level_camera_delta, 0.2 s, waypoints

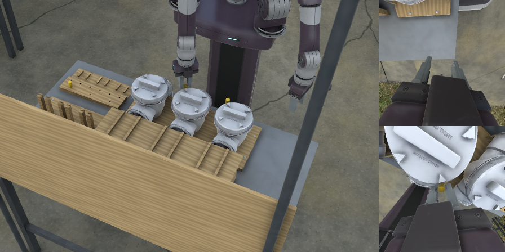R 22 1388 1427, 0 100 1, -96 0 -28, 24. L 438 1309 1251, 0 100 -1, 61 1 79, 51. Base. Camera 1559, 2 76 65, 100 -3 0

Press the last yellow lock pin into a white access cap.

R500500500500500500506 L500500500 B500500500
